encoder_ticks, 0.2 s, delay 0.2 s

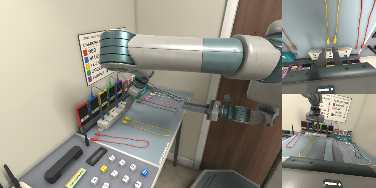R joints -4 5 -78 123 -73 -67 -123, 372 133 113, 96 28 -10, 28 -96 1, 26. L joints 100 51 -125 117 -124 66 -78, 616 343 84, 38 18 -91, -42 91 0, 27. Torso joints 727. Base. Camera 6 814 569, 64 -61 -46, -69 -72 -1
2007,2104,1165,3447,1217,1288,645,26,3189,2624,628,3374,638,2799,1160,27,727,0,0,2048

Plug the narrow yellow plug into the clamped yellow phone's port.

2007,2104,1165,3447,1216,1288,645,26,3171,2626,627,3371,616,2786,1165,27,727,0,0,2048
